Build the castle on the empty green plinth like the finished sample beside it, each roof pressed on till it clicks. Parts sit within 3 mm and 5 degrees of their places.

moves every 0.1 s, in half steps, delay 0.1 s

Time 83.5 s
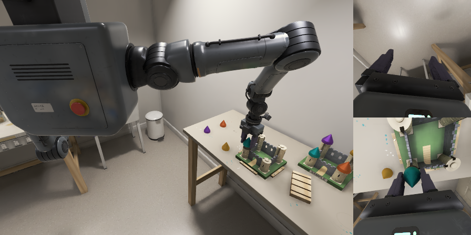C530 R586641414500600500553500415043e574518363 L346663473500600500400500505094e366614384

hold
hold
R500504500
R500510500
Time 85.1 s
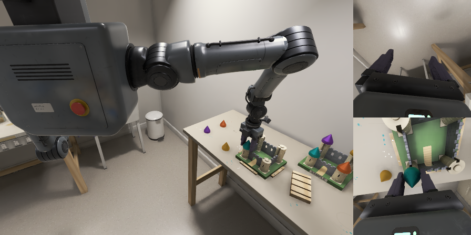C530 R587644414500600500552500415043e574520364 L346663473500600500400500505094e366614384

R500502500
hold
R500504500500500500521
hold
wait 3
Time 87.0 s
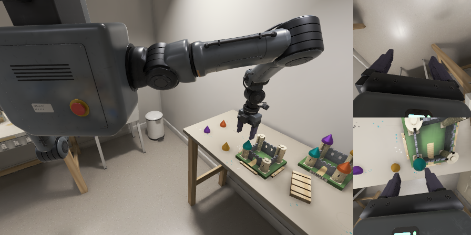C530 R582628421500600500552500415064e573515360 L346663473500600500400500505094e366614384

R445526587
R444528589
R444530589
R447530589
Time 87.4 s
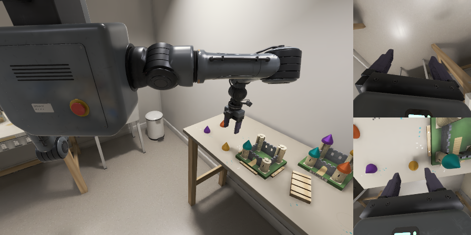C530 R568635443500600500552500415064e574537376 L346663473500600500400500505094e366614384

R447528589
R445528587e472564583
R444530586e468546585
R445528587e464528590
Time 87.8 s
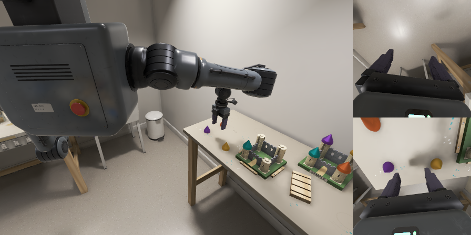C530 R558640460499600500552500415064e570549389 L346663473500600500400500505094e366614384

R452528580e464514584
R461528569e463516573
R473528545e470518548
R485528521
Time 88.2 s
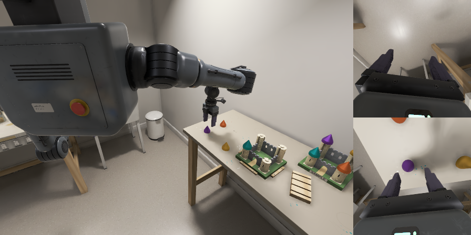C530 R547647477500600500552500415064e560555410 L346663473500600500400500505094e366614384

R496518507
hold
hold
hold
R500516500
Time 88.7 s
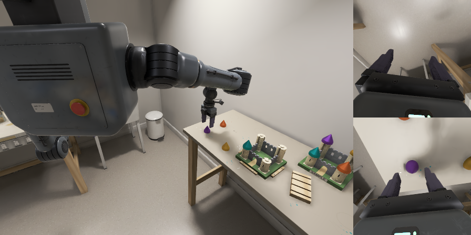C530 R547649478500600500552500415064e559556411 L346663473500600500400500505094e366614384

R500534500
R498548499
R500552500
R500546500
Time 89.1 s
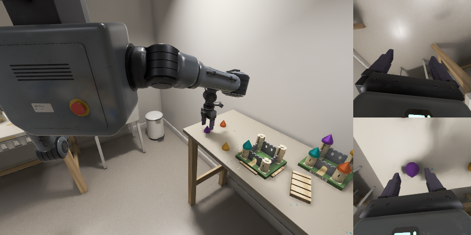C530 R546657478500600500552500415064e556560412 L346663473500600500400500505094e366614384

R500532500
R500516500
hold
hold
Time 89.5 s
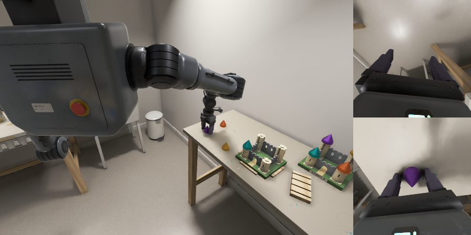C530 R546663478500600500552500415064e555562413 L346663473500600500400500505094e366614384

R500500500500500500460
R500500500500500500460
R500500500500500500460
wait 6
R500500500500500500460
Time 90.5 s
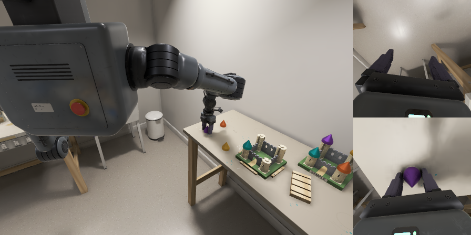C530 R546663478500600500552500415043e555562413 L346663473500600500400500505094e366614384

R500500500500500500490
R500500500500500500490
R501496498500500500490
R508480494
R520462485
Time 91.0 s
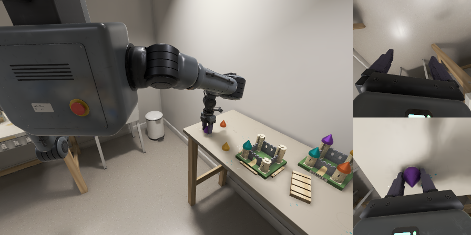C530 R547662477500600500552500415043e556561412 L346663473500600500400500505094e366614384

R544456466
R566458449
R578460438
R579460436
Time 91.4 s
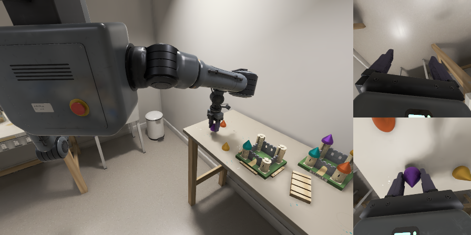C530 R560652467500600500552500415043e565554401 L346663473500600500400500505094e366614384

R578460438
R579460436
R581460437
R581460437
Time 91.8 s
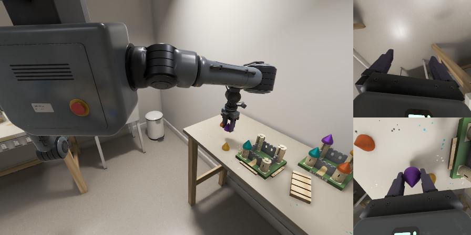C530 R578643453500600500552500415043e571544387 L346663473500600500400500505094e366614384

R579460436
R579460436
R581460437
R578464438
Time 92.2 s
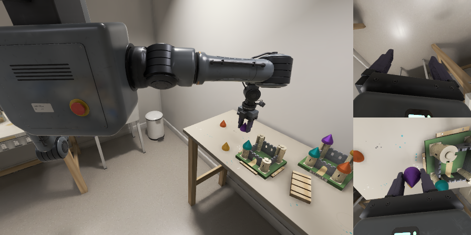C530 R596634439500600500552500415043e574535376 L346663473500600500400500505094e366614384

R573476441
R562490450
R540508468
R518522484
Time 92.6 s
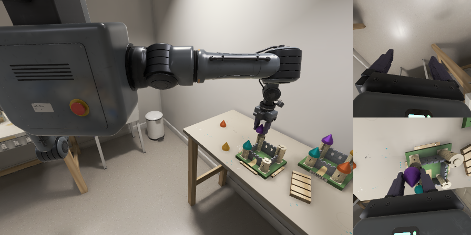C530 R609632429499600500552500415043e575532372 L346663473500600500400500505094e366614384

R507518495
hold
hold
hold
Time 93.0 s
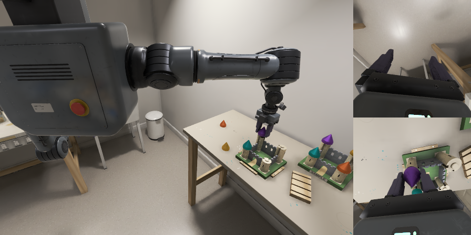C530 R610634428500600500552500415043e575532372 L346663473500600500400500505094e366614384

R499504502
R499508502
R500512500
R500512500
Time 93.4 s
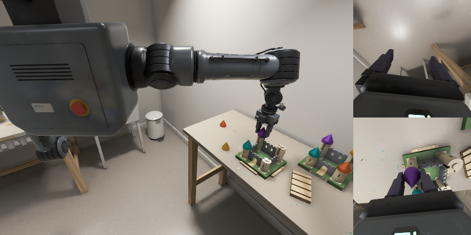C530 R610636428500600500552500415043e574533373 L346663473500600500400500505094e366614384

R500512500
R500514500
R498518499
R497522497
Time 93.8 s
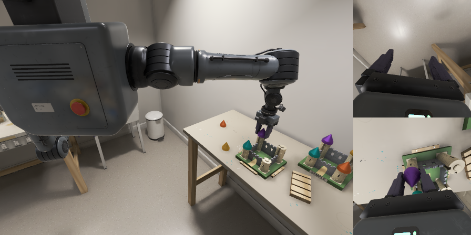C530 R610637429499600500552500415043e574534373 L347663473500600500400500505094e366614384

hold
hold
R497512497
R497506497
R497504497
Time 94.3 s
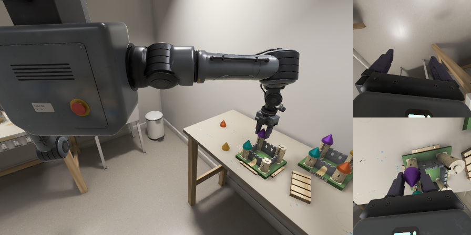C530 R610637428500600500552500415043e574534373 L346663473500600500400500505094e366614384

R498504499
hold
hold
R498500499500500500500
hold
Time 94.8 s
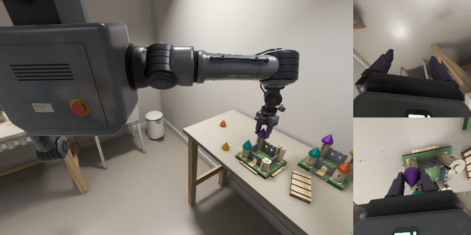C530 R610637428500600500552500415043e574533373 L346663473500600500400500505094e366614384

R500500500
hold
R500500500500500500521
hold
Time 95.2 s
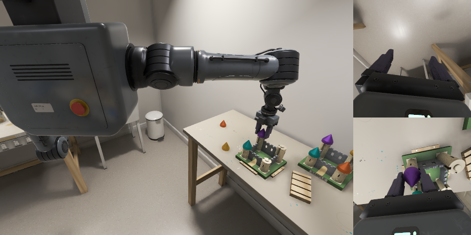C530 R610637428500600500552500415043e574533373 L346663473500600500400500505094e366614384

hold
hold
hold
hold
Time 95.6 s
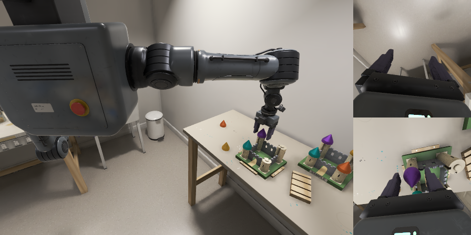C530 R610637428500600500552500415064e574533373 L346663473500600500400500505094e366614384

R500492500
R500470500499500502500
R500448500
R499434502
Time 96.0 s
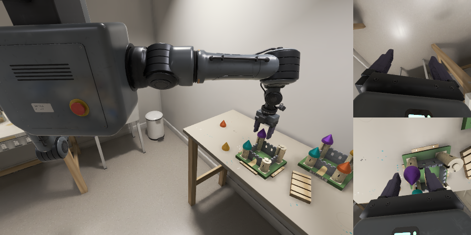C530 R610632428499600500552500415064e575531372 L346663473500600500400500505094e366614384

R495438512500498497500
R485460534501498496500
R471486559504500495500
R462510580504500495500
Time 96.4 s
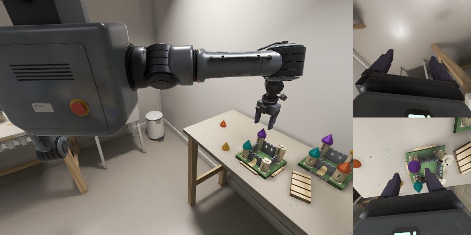C530 R608621433502600501553500415064e575530372 L346663473500600500400500505094e366614384

R457526592504500493500
R456532596505500491500
R456532593506500492500
R456532593506500492500
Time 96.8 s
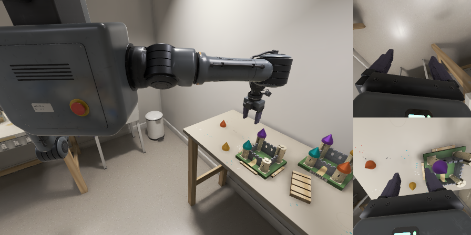C530 R598627453507600504553500415064e572540385 L346663473500600500400500505094e366614384

R457534595505500491500
R457534595505500491500
R457532595505500491500
R459532593505500491500
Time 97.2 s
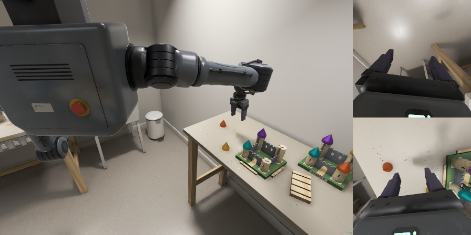C530 R588634474513599508553500415064e566549402 L346663473500600500400500505094e366614384

R458536588505500494500
R464544577505500494500
R474546559504500493500
R485540534502500494500
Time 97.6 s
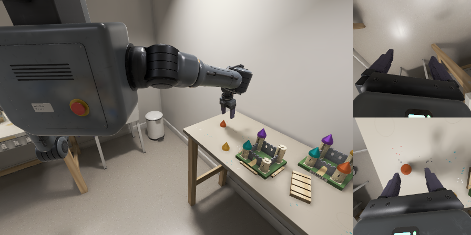C530 R580643492518598511553500415064e555556416 L346663473500600500400500505094e366614384

R494530513503500497500
R500516503
hold
hold
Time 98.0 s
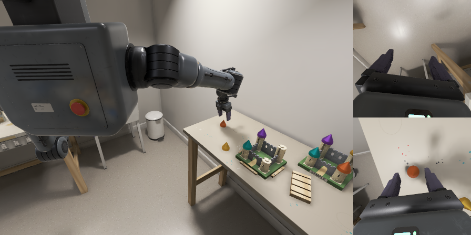C530 R579648496520597512553499415064e553558418 L346663472500600500400500505094e366614384

R501518498
R501536498
R498550499
R499554502
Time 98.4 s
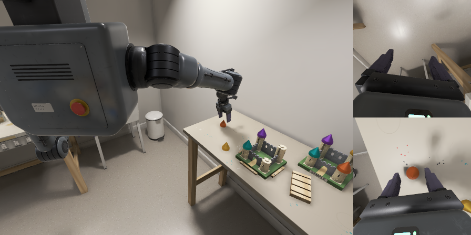C530 R579653495520597512553500415064e551561420 L346663473500600500400500505094e366614384

R500546500501500498500
R500532500
R500516500
hold
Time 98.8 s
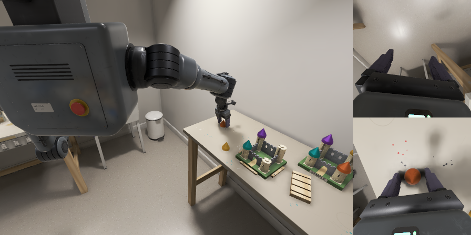C530 R579662495521597512553500415064e547564421 L346663473500600500400500505094e366614384

hold
hold
R500500500500500500460
R500500500500500500460
R500500500500500500460
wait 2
